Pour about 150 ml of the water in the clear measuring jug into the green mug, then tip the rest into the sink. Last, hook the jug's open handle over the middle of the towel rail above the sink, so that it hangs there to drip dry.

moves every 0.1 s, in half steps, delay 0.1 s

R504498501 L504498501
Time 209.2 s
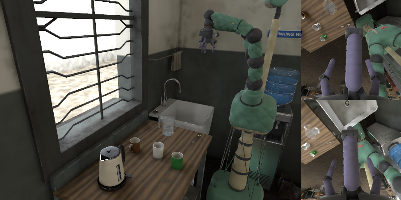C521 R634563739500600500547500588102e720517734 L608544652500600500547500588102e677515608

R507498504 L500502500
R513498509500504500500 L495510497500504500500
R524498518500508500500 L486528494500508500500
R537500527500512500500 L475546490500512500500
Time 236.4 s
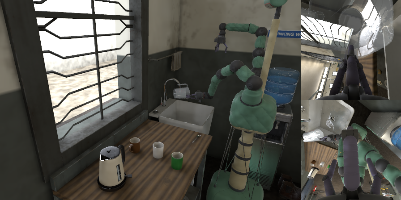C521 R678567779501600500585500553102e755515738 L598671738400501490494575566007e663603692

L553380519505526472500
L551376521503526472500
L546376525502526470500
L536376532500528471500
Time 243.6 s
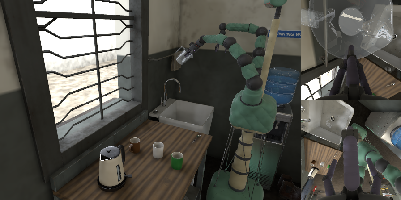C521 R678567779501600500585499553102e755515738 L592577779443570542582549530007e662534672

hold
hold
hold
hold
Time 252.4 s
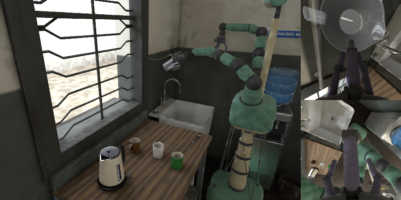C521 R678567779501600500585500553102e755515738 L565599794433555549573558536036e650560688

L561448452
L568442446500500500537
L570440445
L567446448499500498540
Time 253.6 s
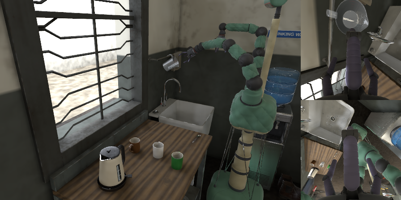C521 R678567779501600500585499553102e755515738 L584583780433555549574557536092e661538670

hold
hold
hold
hold
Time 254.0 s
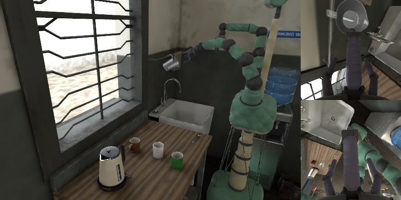C521 R678567779501600500585499553102e755515738 L584583780433555549574557536092e661538670

hold
hold
hold
hold
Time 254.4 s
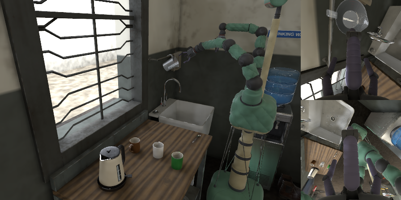C521 R678567779501600500585499553102e755515738 L584583780433555549574557536092e661538670

hold
hold
hold
hold
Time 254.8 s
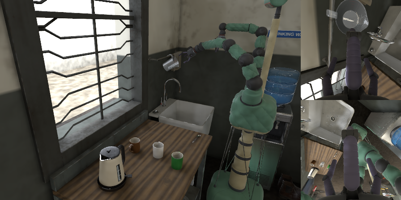C521 R678567779501600500585499553102e755515738 L584583780433555549574557536092e661538670

hold
hold
hold
hold
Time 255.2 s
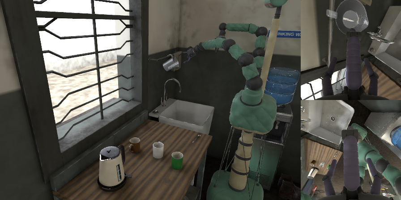C521 R678567779501600500585499553102e755515738 L584583780433555549574557536092e661538670

hold
hold
hold
hold
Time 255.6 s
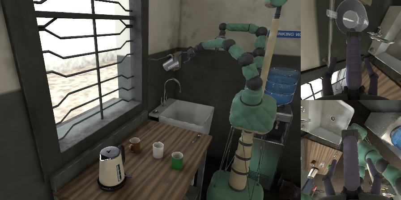C521 R678567779501600500585499553102e755515738 L584583780433555549574557536092e661538670

hold
hold
hold
hold
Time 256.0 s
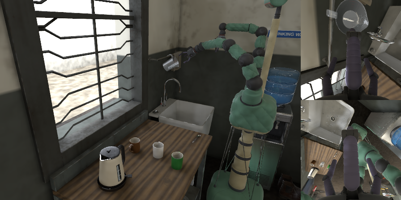C521 R678567779501600500585499553102e755515738 L584583780433555549574557536092e661538670

done
